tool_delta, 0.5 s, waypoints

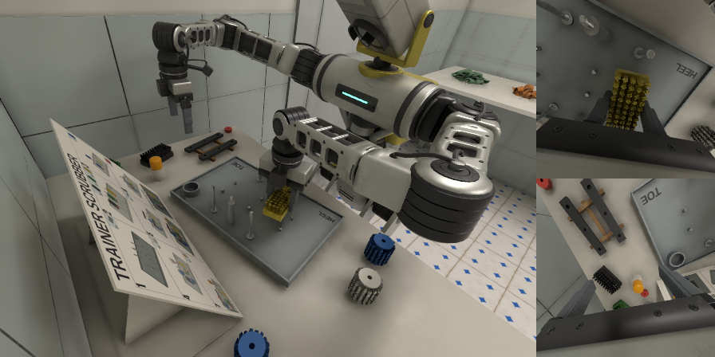R -221 348 692, 0 100 0, 55 0 -83, 110. L 64 442 478, 0 100 0, 87 0 -49, 47. Base. Camera 511, 4 61 79, 100 -7 0

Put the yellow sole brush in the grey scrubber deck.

R500500500 L516363494501500517490 B500500500
